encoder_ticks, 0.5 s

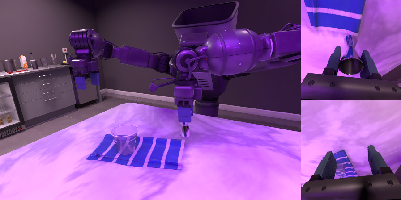R joints 131 67 -82 79 -75 98 -58, 785 -236 193, 0 -1 -100, -99 -17 1, 69. L joints 131 67 -92 94 107 -85 -19, 740 178 115, -1 1 -100, -95 -30 0, 41. Torso joints 107. Camera 1250 420 348, -77 -57 -30, -58 81 -6
3538,2815,1111,2951,1199,3162,1387,69,3544,2811,1007,3120,3262,1078,1831,41,107

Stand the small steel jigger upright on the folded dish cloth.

3539,2815,1111,2952,1200,3163,1388,69,3511,2654,1001,2889,3250,1090,1753,37,106
